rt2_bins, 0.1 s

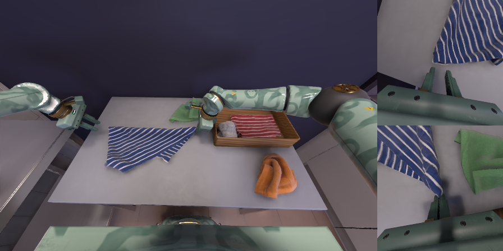R 515 -47 844, 8 24 -97, 100 -2 8, 2. L 508 428 882, 18 -32 -93, -98 -8 -16, 26. Base. Head 0 52. Camera 152 1 1338, 62 0 -79, 0 -100 0

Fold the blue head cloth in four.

0 128 128 128 128 128 128 255 124 122 129 129 130 137 196 128 128 128 128 128
